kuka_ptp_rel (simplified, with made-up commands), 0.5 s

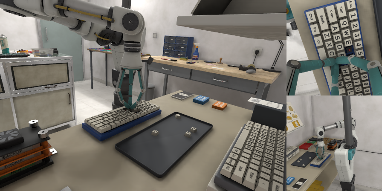R joints -25 105 28 123 -81 80 -95, 380 -324 46, 0 0 -100, 69 -72 0, 0, tips 0 -3 198, 7 5 200, -5 5 198. Torso joints 282. Base. Camera 802 -765 300, -60 73 -33, 76 65 7

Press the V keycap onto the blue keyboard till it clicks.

PTP_REL {A1 2.87, A2 -0.41, A3 0.74, A4 -0.12, A5 1.92, A6 2.99, A7 -0.50}
